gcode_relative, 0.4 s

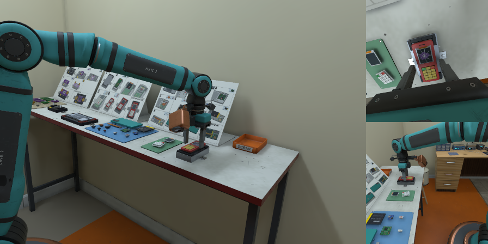R 699 125 53, 0 0 -100, 64 -77 0, 60. Base. Camera 411 -744 392, 26 93 -27, 97 -25 6

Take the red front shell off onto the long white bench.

G91 G1 X0.0 Y-0.3 Z-4.0
